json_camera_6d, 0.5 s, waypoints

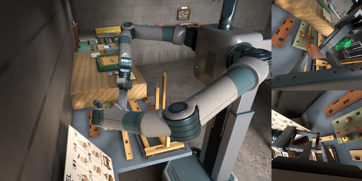R -73 106 991, -5 99 -11, 25 12 96, 40. L -77 140 982, 25 12 96, 64 -77 -7, 75. Base. Camera 759, -3 -86 -50
{"right": {"position": [-0.073, 0.106, 0.991], "rotation": [-0.967, -0.022, 0.253, 0.249, 0.121, 0.961], "gripper": 0.040}, "left": {"position": [-0.077, 0.140, 0.982], "rotation": [-0.730, -0.628, 0.269, 0.635, -0.769, -0.072], "gripper": 0.075}, "base": [0.000, 0.000, 0.000]}

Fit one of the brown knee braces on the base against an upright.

{"right": {"position": [-0.075, 0.128, 0.988], "rotation": [-0.966, -0.019, 0.256, 0.252, 0.127, 0.959], "gripper": 0.040}, "left": {"position": [-0.077, 0.140, 0.982], "rotation": [-0.730, -0.628, 0.269, 0.635, -0.769, -0.072], "gripper": 0.065}, "base": [0.000, 0.000, 0.000]}
